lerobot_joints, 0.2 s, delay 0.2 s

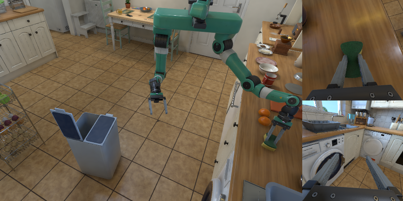R joints 6 -16 131 -150 42 -28, 406 -159 979, 95 24 -21, 25 -97 1, 80. L joints 42 56 49 -154 94 -65, 480 483 934, 42 -22 -88, -47 -88 -1, 29. Torso joints 506. Base. Camera 1162 -128 1720, -75 -8 -65, -14 99 4
{"right_j1.pos": 5.9, "right_j2.pos": -15.9, "right_j3.pos": 131.0, "right_j4.pos": -150.1, "right_j5.pos": 42.2, "right_j6.pos": -27.9, "right_grip.pos": 100, "left_j1.pos": 41.6, "left_j2.pos": 56.1, "left_j3.pos": 48.8, "left_j4.pos": -153.9, "left_j5.pos": 93.7, "left_j6.pos": -65.4, "left_grip.pos": 37, "t1.pos": 505.9, "forward.pos": 0.0, "left.pos": 0.0, "turn_left.pos": 0.0}

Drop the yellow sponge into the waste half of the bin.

{"right_j1.pos": 5.9, "right_j2.pos": -15.9, "right_j3.pos": 131.1, "right_j4.pos": -150.2, "right_j5.pos": 42.3, "right_j6.pos": -27.8, "right_grip.pos": 100, "left_j1.pos": 41.5, "left_j2.pos": 53.3, "left_j3.pos": 64.3, "left_j4.pos": -153.2, "left_j5.pos": 102.5, "left_j6.pos": -60.9, "left_grip.pos": 33, "t1.pos": 505.7, "forward.pos": 0.0, "left.pos": 0.0, "turn_left.pos": 0.0}
